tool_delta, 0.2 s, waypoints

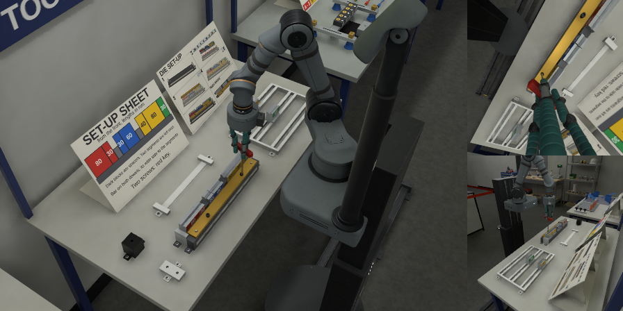R 32 1250 1187, 0 100 0, -71 0 -70, 27. Base. Camera 2295, 0 73 68, 100 0 0

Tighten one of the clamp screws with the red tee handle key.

R498501506500500534490
